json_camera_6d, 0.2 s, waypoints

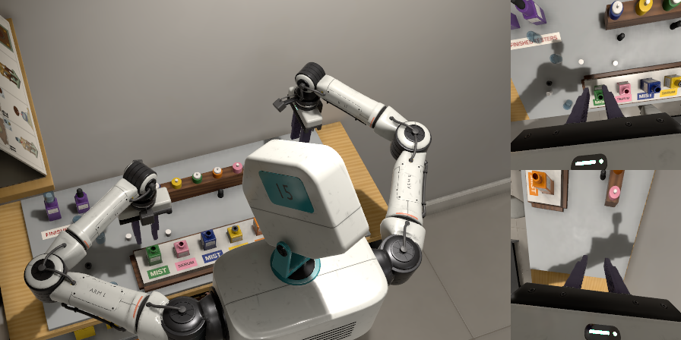R 121 -79 2026, -7 60 80, -35 -77 54, 40. L -280 170 1857, -6 59 80, 94 -25 25, 31. Base. Camera 1728, 7 -59 -80
{"right": {"position": [0.121, -0.079, 2.026], "rotation": [-0.936, 0.242, -0.258, -0.347, -0.765, 0.542], "gripper": 0.040}, "left": {"position": [-0.280, 0.170, 1.857], "rotation": [-0.348, -0.768, 0.538, 0.935, -0.245, 0.255], "gripper": 0.031}, "base": [0.000, 0.000, 0.000]}

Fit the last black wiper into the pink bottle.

{"right": {"position": [0.121, -0.079, 2.026], "rotation": [-0.935, 0.234, -0.267, -0.347, -0.767, 0.540], "gripper": 0.040}, "left": {"position": [-0.330, 0.183, 1.855], "rotation": [-0.349, -0.764, 0.542, 0.935, -0.245, 0.257], "gripper": 0.031}, "base": [0.000, 0.000, 0.000]}
